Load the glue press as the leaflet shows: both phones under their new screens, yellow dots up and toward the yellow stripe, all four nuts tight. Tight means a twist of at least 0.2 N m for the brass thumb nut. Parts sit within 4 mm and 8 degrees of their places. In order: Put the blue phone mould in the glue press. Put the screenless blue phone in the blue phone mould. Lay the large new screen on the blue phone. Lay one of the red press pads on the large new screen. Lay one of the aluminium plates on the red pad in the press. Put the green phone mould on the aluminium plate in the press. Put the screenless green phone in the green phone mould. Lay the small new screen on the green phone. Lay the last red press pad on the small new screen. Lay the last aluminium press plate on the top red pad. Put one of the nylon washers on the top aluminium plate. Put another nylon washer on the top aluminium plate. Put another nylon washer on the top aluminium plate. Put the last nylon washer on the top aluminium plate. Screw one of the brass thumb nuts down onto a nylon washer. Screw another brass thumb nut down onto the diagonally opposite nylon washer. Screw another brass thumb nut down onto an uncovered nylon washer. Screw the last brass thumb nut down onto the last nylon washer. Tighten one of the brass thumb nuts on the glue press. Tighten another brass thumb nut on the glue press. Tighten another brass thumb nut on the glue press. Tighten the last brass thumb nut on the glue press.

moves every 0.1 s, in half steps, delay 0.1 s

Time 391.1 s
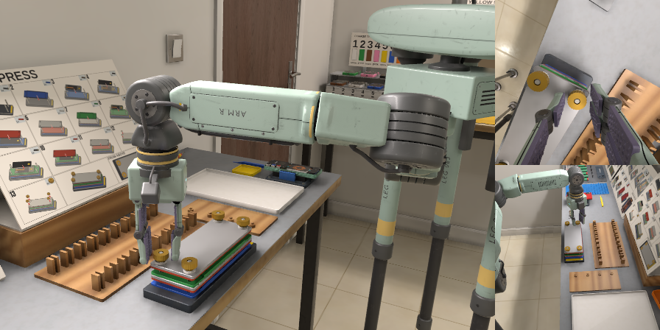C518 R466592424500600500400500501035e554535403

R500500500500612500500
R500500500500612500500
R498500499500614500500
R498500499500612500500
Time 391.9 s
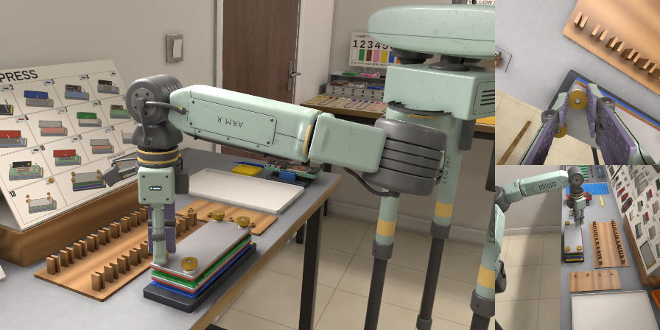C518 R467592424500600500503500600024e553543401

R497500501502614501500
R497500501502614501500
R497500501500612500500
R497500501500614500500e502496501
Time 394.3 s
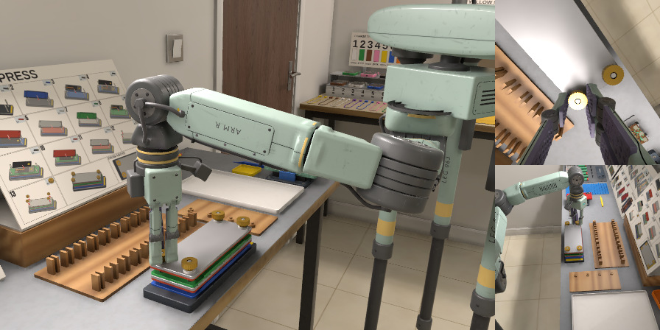C518 R466592424500600500541500409024e552548400

hold
hold
R499500502499502502514
R499500502499502502511
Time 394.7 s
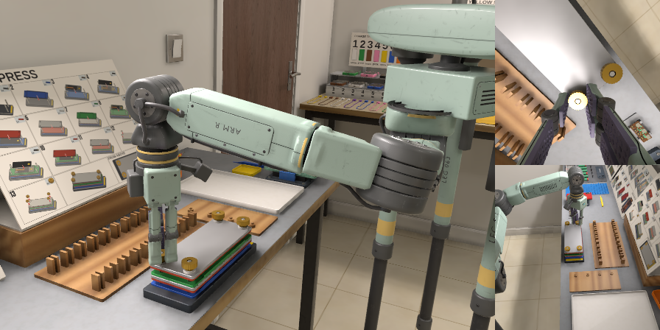C518 R466592424500600500536500407024e551548400

hold
hold
R501498498502492501500
R501484498502450501500
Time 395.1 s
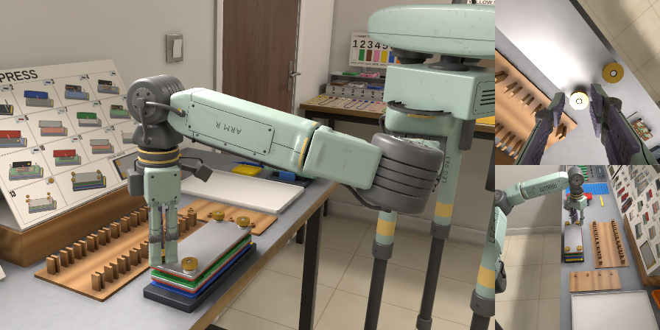C518 R466592424500600500536500407035e552548400

R500472500500410500500
R500476500500412500500
R500486500500426500500
R503496497501418498500
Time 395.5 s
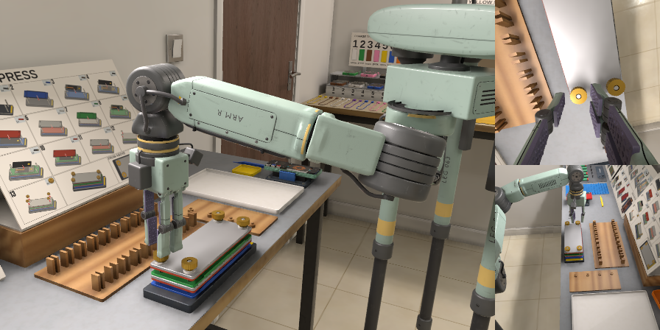C518 R466587424499600500579500439035e552544401

R508496496500402500500
R510498495500390500500
R513498494500388500500
R513500492500386500500
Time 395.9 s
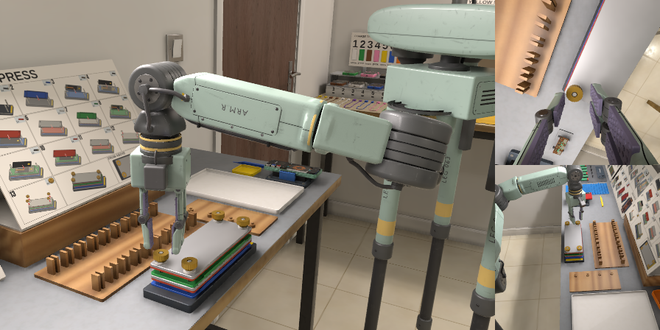C518 R468587423500600500600500495035e554541401

R513500494502388501500
R513500494502386501500
R513500494500386500500
R513500494500388500500e513488500
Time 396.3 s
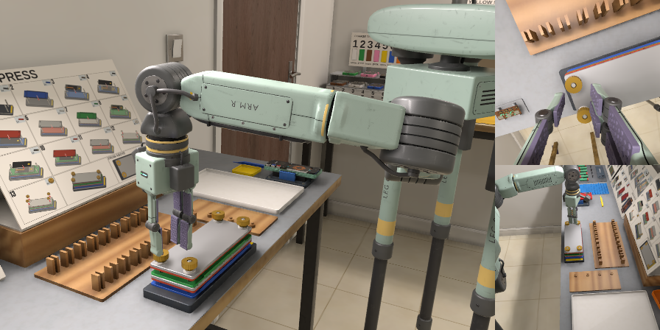C518 R471587422500600500564500577035e558536401

R513500494500388500500e513494498
R511500491500386500500e513494498
R511500493500388500500e512502496
R512500496500388500500e512500496
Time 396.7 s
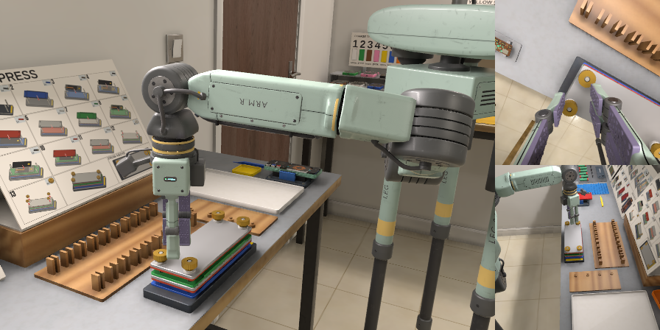C518 R473587420500600500488500599035e561533401

R513500494500386500500e511508493
R513498494500388500500e512502496
R513502494500388500500e513496498
R513500494500388500500e512502496
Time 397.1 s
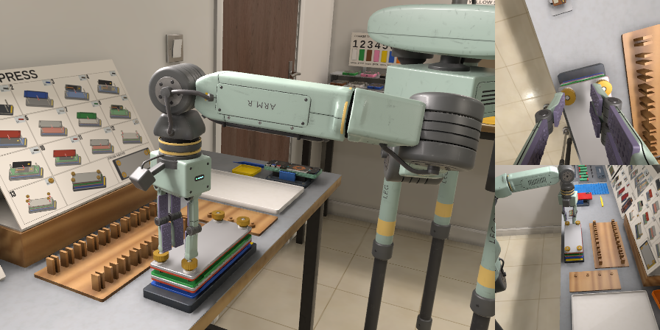C518 R476587419500600500419500559035e564534400

R513500494500386500500e511498498
R511502493502386501500e511500498
R508504494502388501500e510502497
R505510497500390500500e506496500
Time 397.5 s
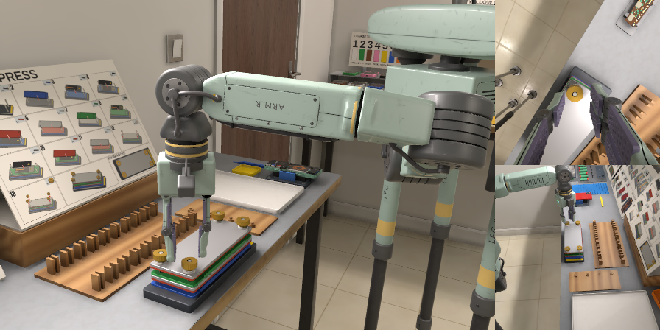C518 R478587418500600500402500480035e566534399

R503518499500394500500
R502520501500414500500
R502520501500436500500
R500512500500466500500
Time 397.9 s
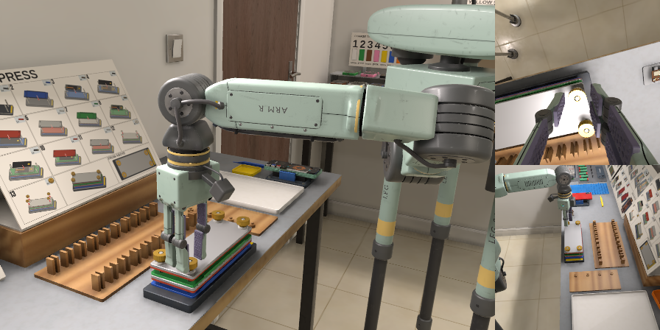C518 R479591418500600500437500422035e568532400

hold
R500500500500498500500
hold
hold
R500500500500550500477
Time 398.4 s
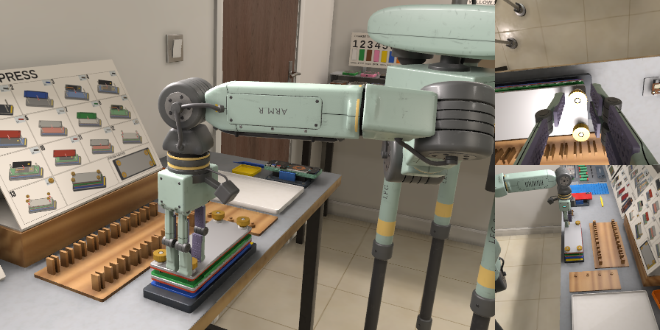C518 R479592417500600499446499416035e568531400

R501500498501600498500
R501502498501624498500
R500502500500622500500
R498500499500622500500e496538488
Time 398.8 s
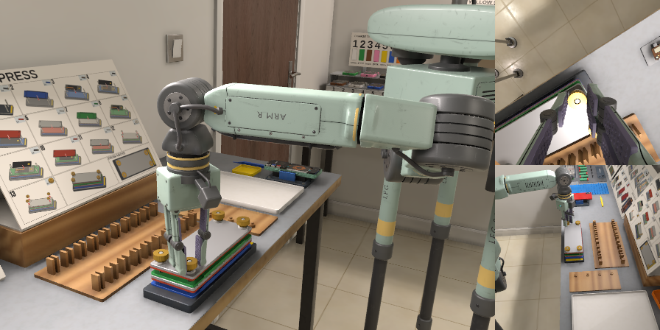C518 R479592417500600500409500459025e567535399

R498500499500622500500
R498500499502622501500
R498500499502624501500
R498500499499622502500
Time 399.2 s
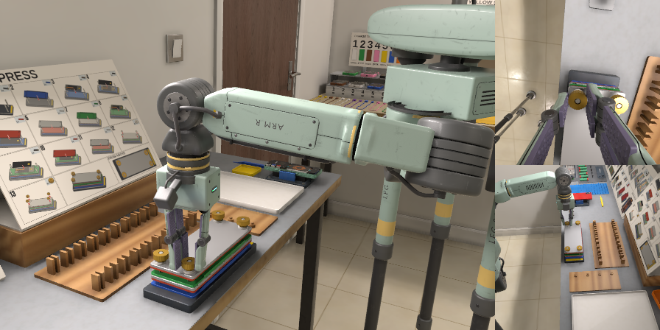C518 R479592417501600500411500545024e566542397

R498500499499624502500
R498500499502626501500
R498500499502622501500e500498500
R498500499500622500500
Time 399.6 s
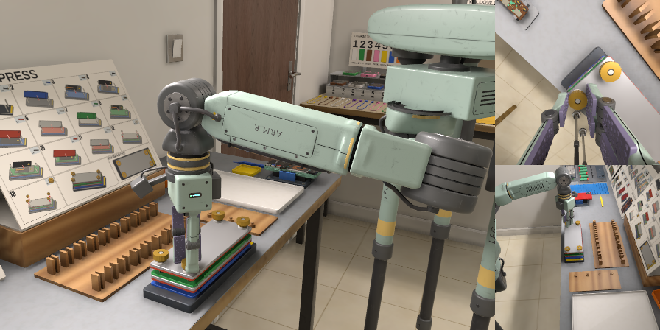C518 R479592417500600500479500598024e565547396

R498500499499624502500
R498500499500624500500e497498501
R498500499500624500500e501490503
R498500499500624500500
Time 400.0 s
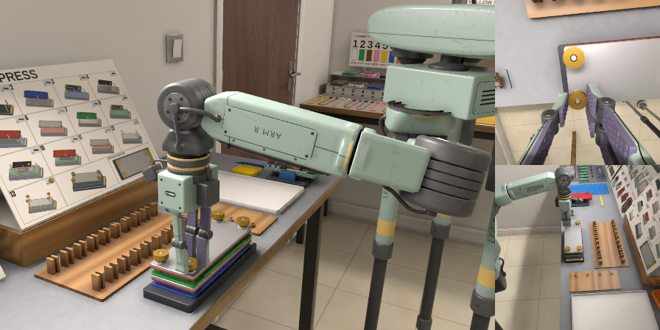C518 R479592417500600500562500578024e565547396

R498500499500624500500e498506499
R497500501500626500500e504490501
R497500501500624500500
R498500499500624500500
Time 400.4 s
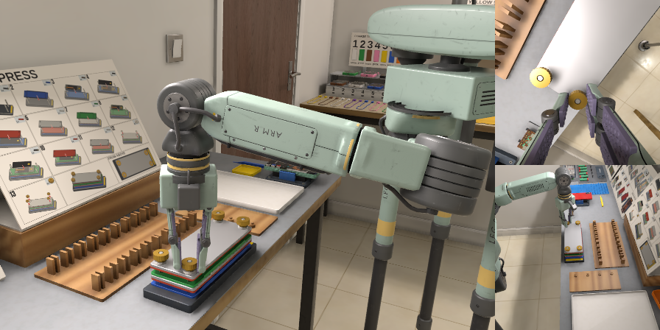C518 R479592417500600500599500512024e565546396

R498500499500624500500e502494501
R498500499500624500500
R500500500500624500500e500502500
R500500500500624500500
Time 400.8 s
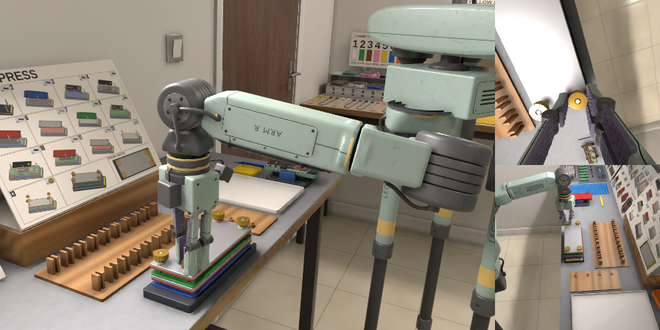C518 R479592417500600500563500422024e565546396

R500500500500610500515
R498500499500530500507
R497500501500444500500
R500500500500400500500
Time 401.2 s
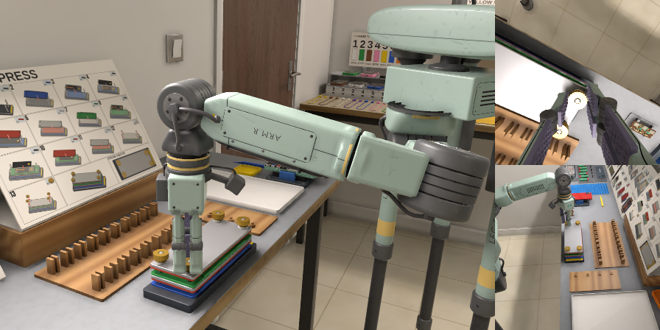C518 R479592417500600500506500400030e565549395

R502500501500390500500
R500500500500390500500
R500500500500390500500
R500500500500390500500
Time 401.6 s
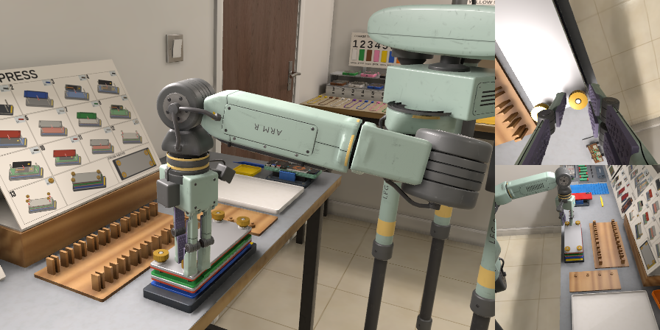C518 R479592417500600500573500432031e565544396

R500498500500388500500
R500500500500388500500
R501500498500388500500
R501500498500390500500
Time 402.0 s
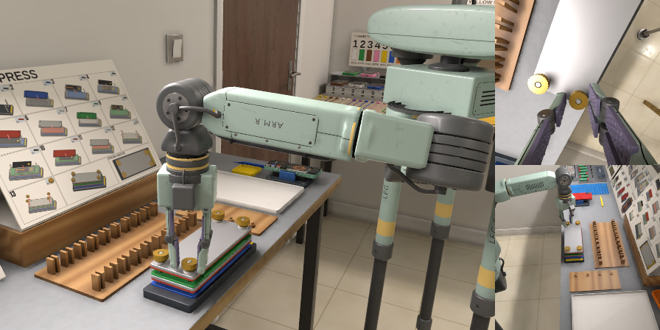C518 R479592417500600500600500506031e566539397

R501498498500404500481
R500500500499480502500
R500500500500560500500
R498500499500604500500
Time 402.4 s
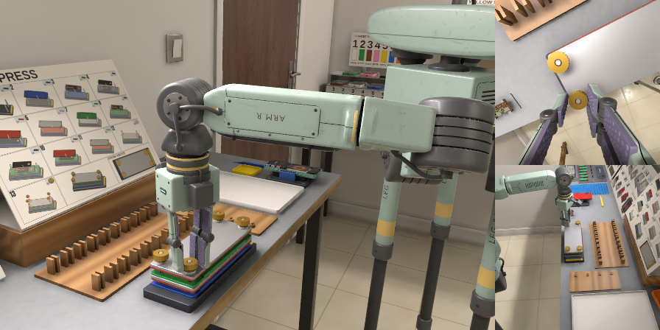C518 R479592417500600500579500561027e567536399

R498500499500614500500
R499500502499614502500
R497502501500608500500
R498502499500588500500
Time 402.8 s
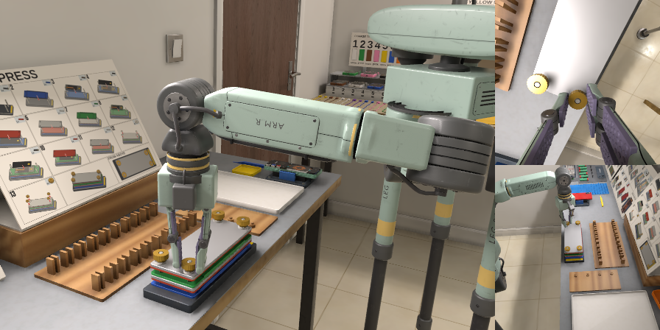C518 R479592417500600500599500485024e566541397

R498500499500562500500
R498500499500550500500
R498500499500544500500
R498500499500528500500
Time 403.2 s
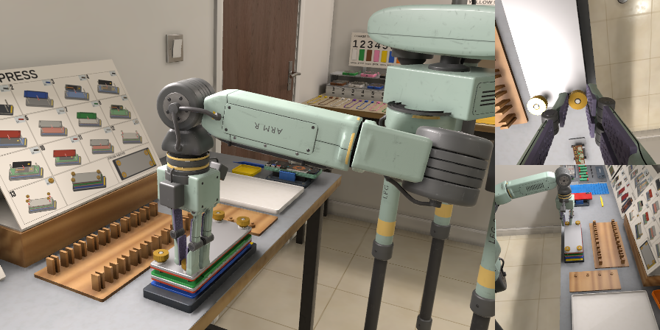C518 R479592417500600500579500439024e565545396

R498500499499512502500
hold
hold
R498500499500516500500
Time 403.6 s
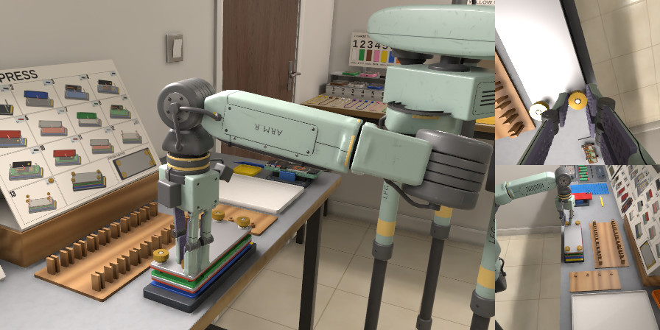C518 R479592417500600500571500430024e565545396

R498500499500528500500
R498500499500534500500
R498500499499536502500
R498500499499534502500
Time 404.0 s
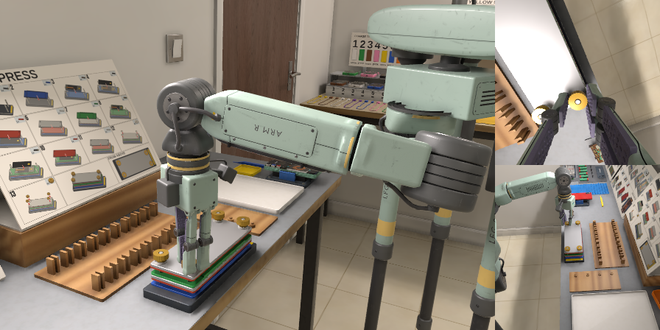C518 R479592418501600500561500420024e565546396

R498500499500528500500
R498500499500522500500
R498500499500518500500
R500500500499512502500
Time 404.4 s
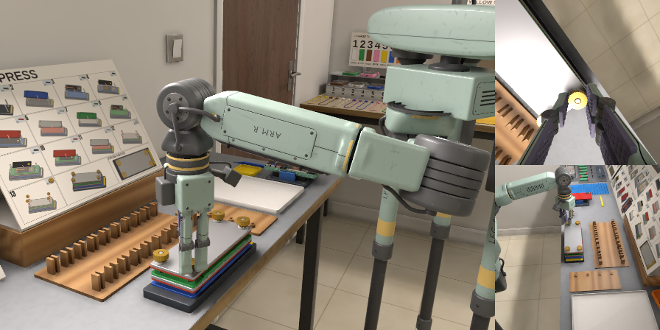C518 R479592417500600500543500410024e565547396

hold
R500500500500502500500
hold
R500500500500500500515
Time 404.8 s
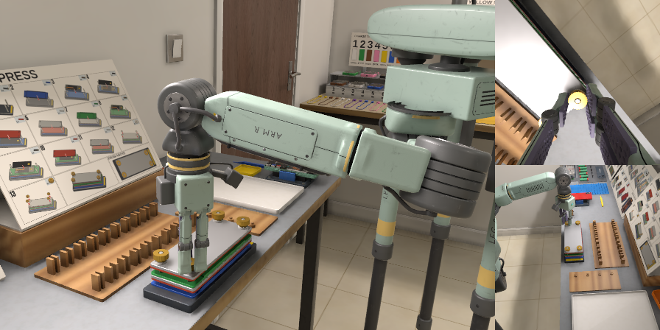C518 R479592417500600500539500408024e565548395

R500500500500500500511
hold
hold
R500498500500492500500
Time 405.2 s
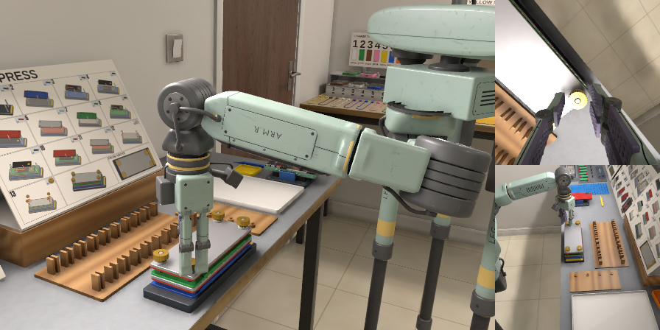C518 R479592417500600500539500408035e565548395

R500486500500452500500
R499472502500412500500
R501474511500408500500
R505486523500422500500
